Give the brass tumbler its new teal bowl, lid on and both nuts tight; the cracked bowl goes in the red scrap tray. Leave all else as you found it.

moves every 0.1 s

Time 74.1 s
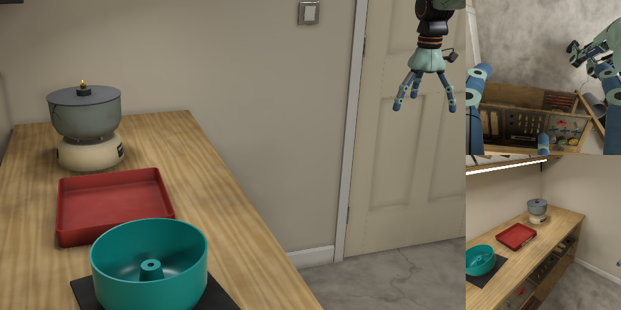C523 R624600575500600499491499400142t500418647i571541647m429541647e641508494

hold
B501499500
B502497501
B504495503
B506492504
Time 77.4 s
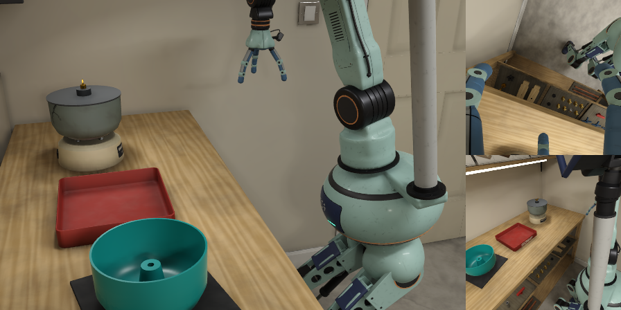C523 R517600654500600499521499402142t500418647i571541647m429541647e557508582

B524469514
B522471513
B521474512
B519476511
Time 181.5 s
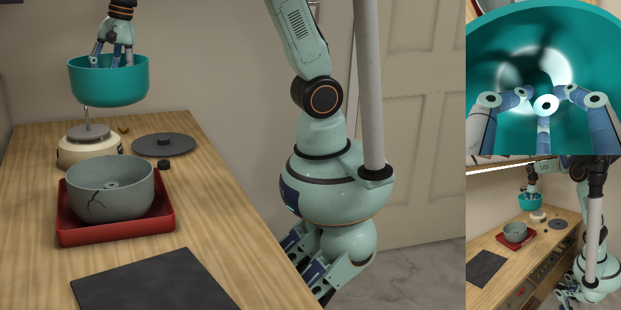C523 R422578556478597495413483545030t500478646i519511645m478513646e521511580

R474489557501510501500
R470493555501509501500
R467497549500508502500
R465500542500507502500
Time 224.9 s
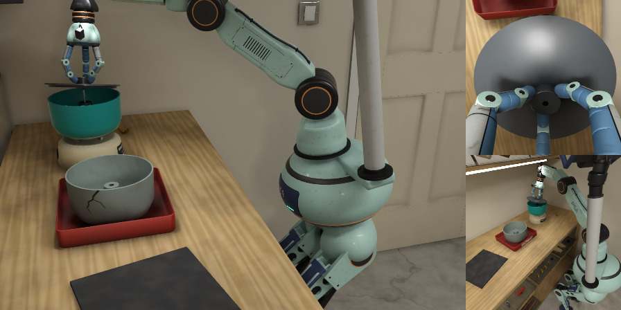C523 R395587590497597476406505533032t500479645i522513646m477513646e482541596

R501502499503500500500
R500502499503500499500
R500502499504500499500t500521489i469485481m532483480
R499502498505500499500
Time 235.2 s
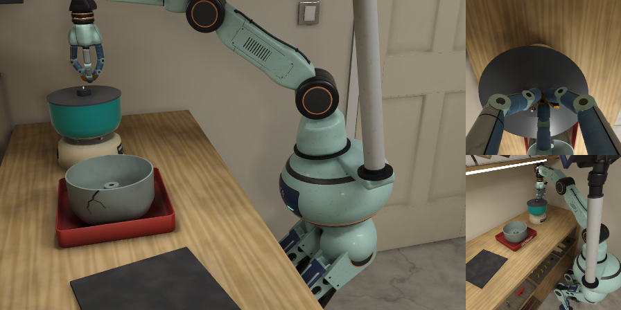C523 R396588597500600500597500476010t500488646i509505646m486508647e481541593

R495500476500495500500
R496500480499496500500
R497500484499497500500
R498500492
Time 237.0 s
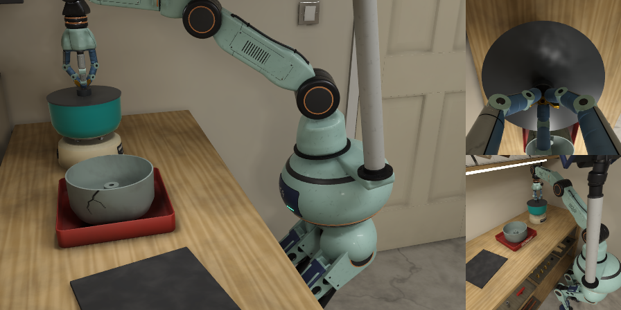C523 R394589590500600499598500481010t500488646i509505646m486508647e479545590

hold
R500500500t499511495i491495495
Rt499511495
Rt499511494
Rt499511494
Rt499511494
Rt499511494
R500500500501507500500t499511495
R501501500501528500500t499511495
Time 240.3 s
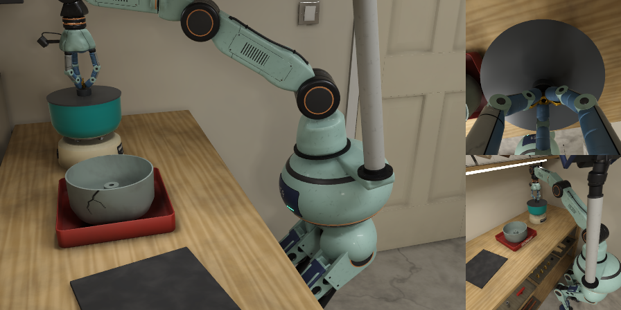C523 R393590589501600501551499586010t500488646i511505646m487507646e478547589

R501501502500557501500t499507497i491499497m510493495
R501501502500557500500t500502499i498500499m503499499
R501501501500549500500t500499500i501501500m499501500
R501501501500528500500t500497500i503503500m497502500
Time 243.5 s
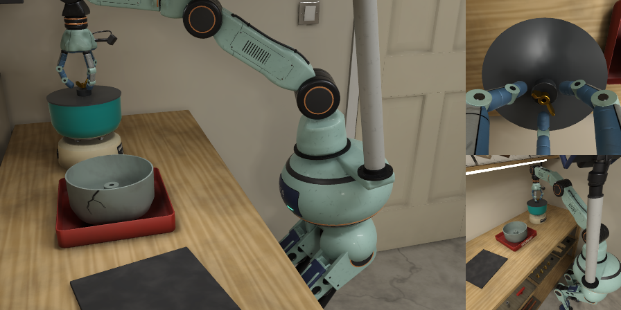C523 R394590589500600500473500404050t500467646i528516647m472516646e479544589

R500500500500444499500
R500500500500443499500t500508501i493496500m506496501
R500500500500443500500t500511501i489494500m509495501
R500500500500451500500t500512500i489494500m510494500
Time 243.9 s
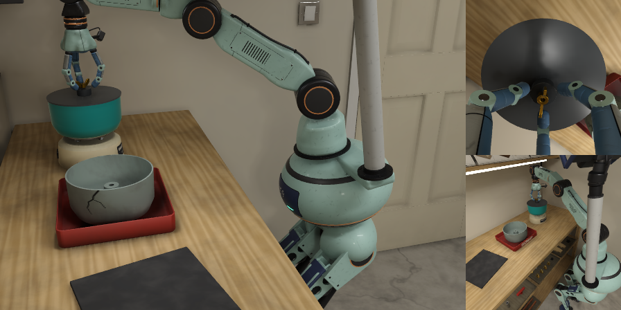C523 R394590589500600500563500422039t500473647i524514647m476514647e479545589

R500500500500472500500t500513500i489494500m511494500
Rt500504498i496498498m505497498
R500500500500499500500t500502500i498499500m502499500
Rt500503499i497498499m503498499
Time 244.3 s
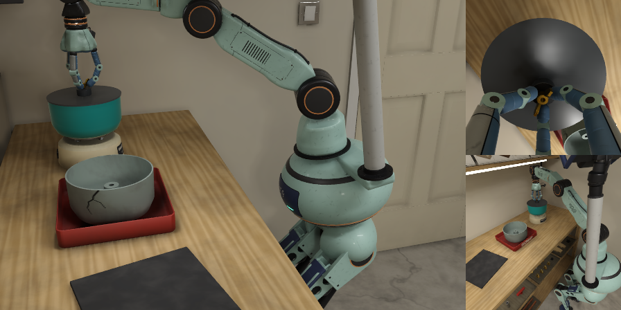C523 R394590589500600500580500440020t500482646i515509646m484509646e479544589

Rt500509497i491494496m509495496
Rt500513495i485491492m515491492
R500500500500507500500t500512494i485491491m515491491
R500499500500528500500i488492493m512492493
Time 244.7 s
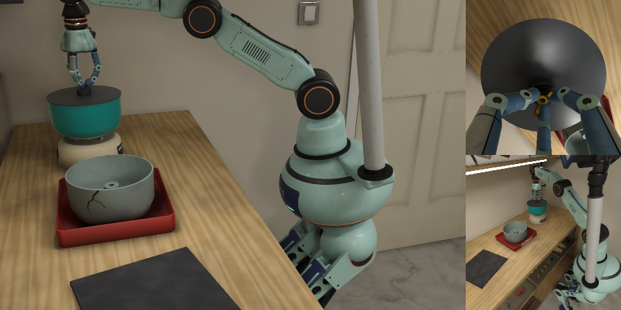C523 R394590589500600500577500437011t500486646i510507645m489508645e479544589

R500499500500547500500m511491493
R500499500500555501500
R501499500500556501500m510489493
R501499500500557501500
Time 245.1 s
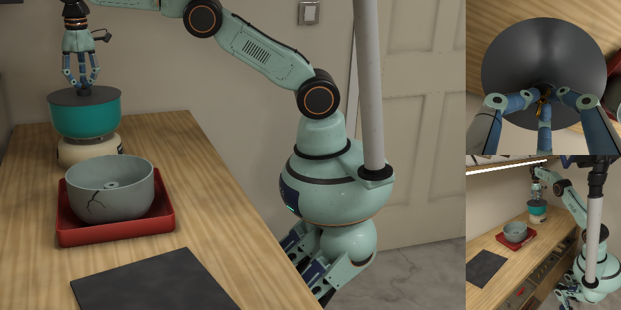C523 R394590589500600501523501403010t500486645i511506645m489509645e479544589

R500499501500557500500
R500499501500556500500
R501499501500556501500t500511495m510488493
R501499501500557501500
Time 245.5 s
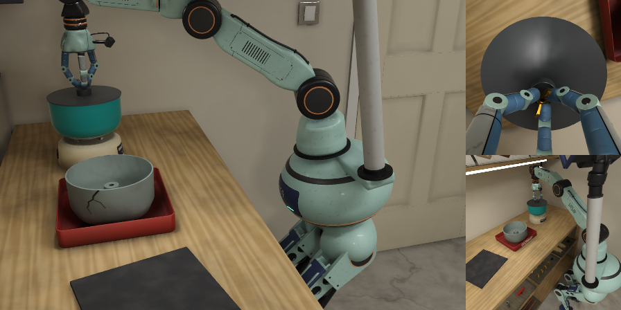C523 R394590589500600501434501425010t500486645i510506645m489509645e479544589

R501499501500557500500
R501500501500557500500t500510495i490493494m509487493
R501500501500556501500t500509495i491493494m508487493
R501499501500557501500i491494495m507488494
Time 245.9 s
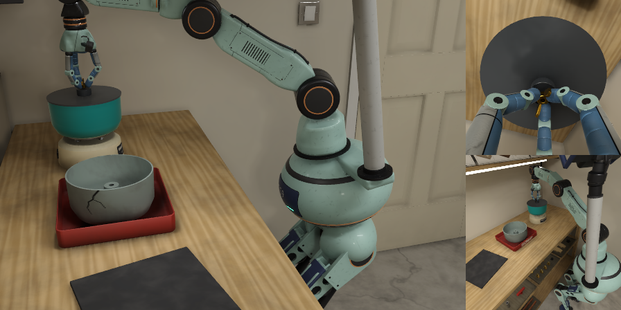C523 R394590589501600501401501489010t500487645i510507645m489509645e479545589

R502500501499556501500i492494495
R502500501499556501500
R502499501500557500500i491494495m507487494
R501499500500557500500
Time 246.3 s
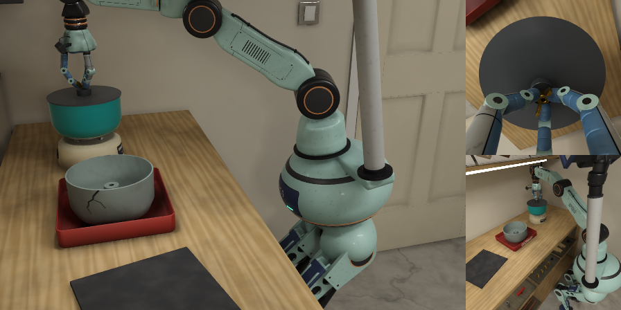C523 R394590589500600500433500574011t500486645i511507645m489508645e479545589

R502500500500557500500
R502500500500557501500
R502500500500557501500
R502500499500557500500t500511495m506487494
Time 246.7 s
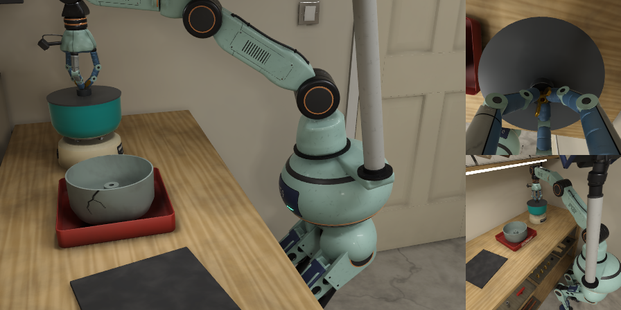C523 R394590589500600501501499600011t500486645i511506645m489508645e479544589

R501500499500556500500
R501500499500556500500
R501500499500557501500t500508496i494497496m505494496
R501500499500556501500t500502499i499499499m501498499
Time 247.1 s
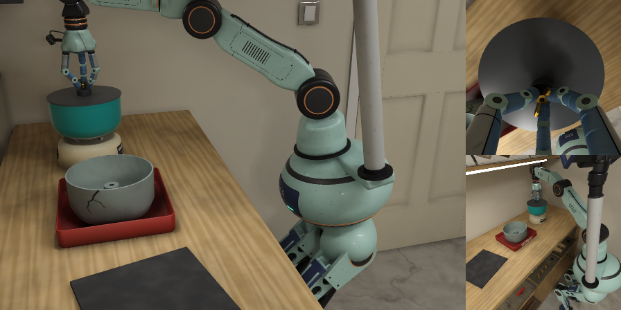C523 R394590590501600501576499565011t500485646i511506645m489507645e479544589

R501500499500549500500t500499500i502501500m499501500
R500500499500529500500t500497500i503502500m497501500
R500500499500510500500t500494499i506504500m493503500
Rt500482500i515510501m481508501
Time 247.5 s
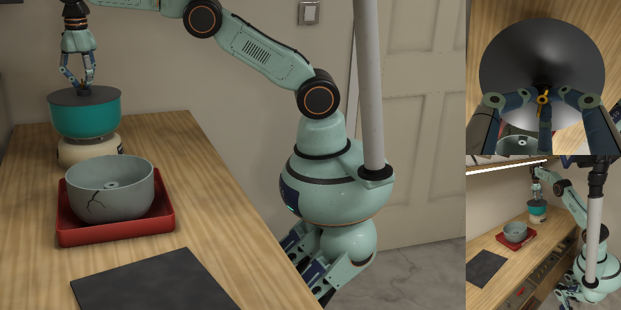C523 R394590589500600501599499515015t500483646i513507645m489510645e479544589

Rt500485500m478508501
Rt500490501m480508501
Ri505503501m494502501
R500500501500493500500m502499501
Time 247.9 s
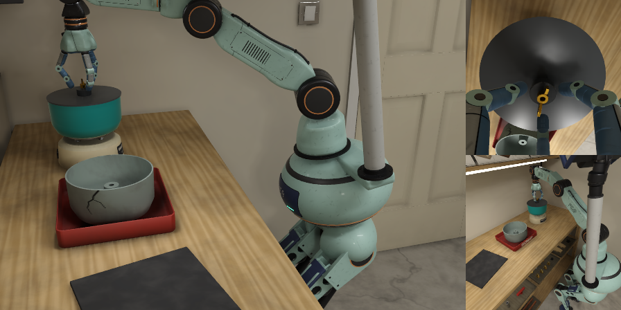C523 R394590589501600501599499514052t500467646i527516646m467518646e479544589

R500500501500472500500
R500500500500452500500
R500500500500445499500
R500500500500444499500
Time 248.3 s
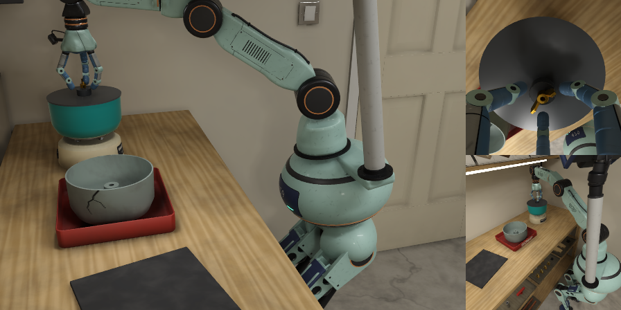C523 R394590589500600501574499567050t500467647i528517647m471516647e479544589

R500500500500444500500
R500500500500444500500
R500499500500444499500
R500500500500444499500
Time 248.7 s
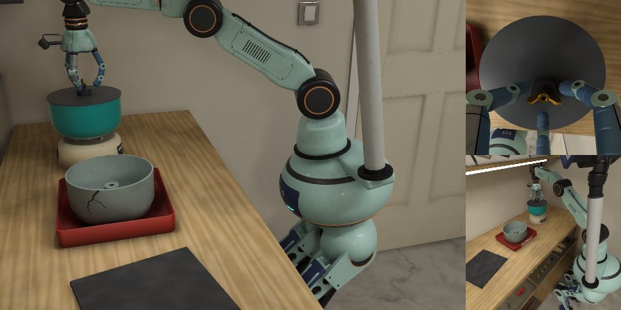C523 R394590589500600501499499600050t500467647i528517647m471516647e479544589

R500500500500444499500
R500500500500443499500
R500500500500444499500
R500501500500444500500
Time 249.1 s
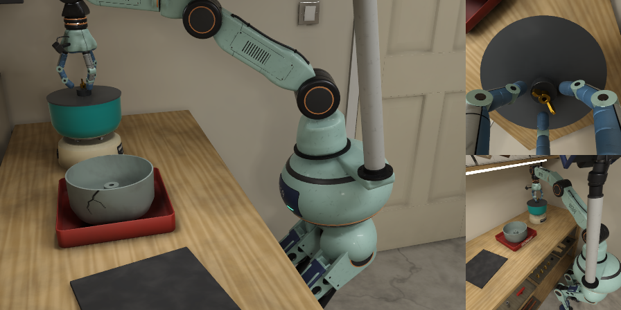C523 R394590589501600501425500566050t500467647i528517647m471516647e479545589

R500500500500443500500
R500499500500444499500
R500500500500443499500
R500501500500444499500
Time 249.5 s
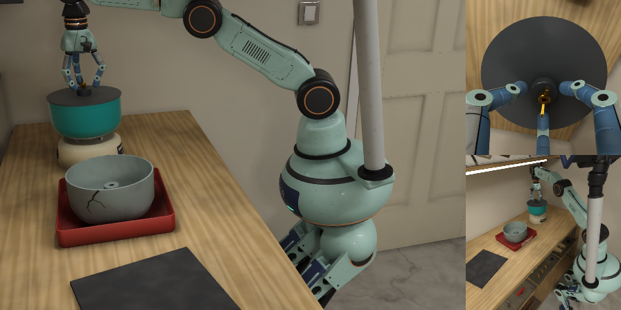C523 R394590589500600500401500487050t500467647i528517647m471516647e479544589

R500500500500444499500
R500500500500444499500
R500500500500444500500
R500500500500444500500
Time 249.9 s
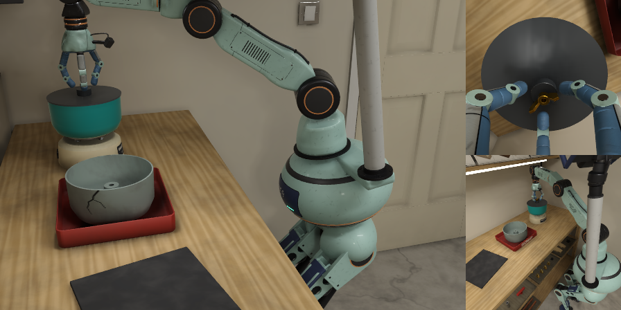C523 R394590589501600500435501424050t500467647i528517647m471516647e479544589

R500500500500444499500
R500500500501443499500
R500500500500443500500
R500500500500444500500t500509500i493495500m508496500
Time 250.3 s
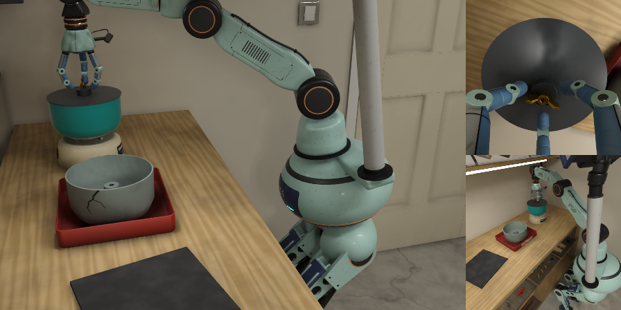C523 R394590589500600500525500403050t500467647i528517647m471516647e479544589

R500500500500444499500t500512500i489494500m511494500
R500500499500451499500t500512500i489494500m512494500
R500500499500472500500t500500499i489494499m511494499
Rt500502498i498499498m503499498
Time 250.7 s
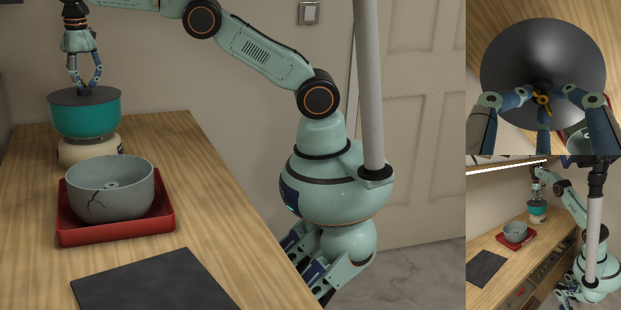C523 R394590589501600500579500439026t500478647i517510647m482510647e479545589

Rt500510497i491494495m510494495
R500500501t500516495i487492492m515492491
hold
Rm511496494
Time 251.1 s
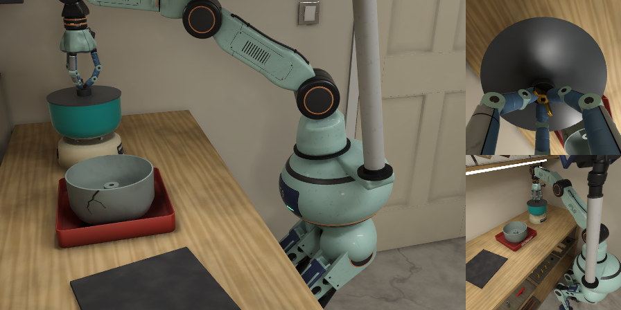C523 R394590589500600500580500440012t500485645i511507644m488505644e479544589

R501500501500507500500t500508496i490493494
R501500501500528500500m510497495
R501499501500548500500
R501499501500556500500
